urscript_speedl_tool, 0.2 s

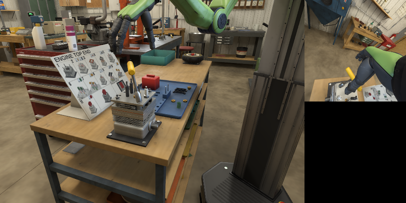R -46 86 556, 0 100 0, -79 0 -62, 96, tips 15 -12 123, 21 105 124, 4 106 125, -12 106 122. Base. Camera 1240, 0 42 91, 100 1 0

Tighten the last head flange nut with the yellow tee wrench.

speedl(in_tool([0.000, 0.000, 0.000, 0.00, 0.00, 0.00]), a=5)
rq_move(0)
set_thumb([0.000, 0.000, 0.000])
set_index([0.000, 0.000, 0.000])
set_middle([0.000, 0.000, 0.000])
set_ring([0.000, 0.000, 0.000])
set_base([0.000, 0.000, 0.00])
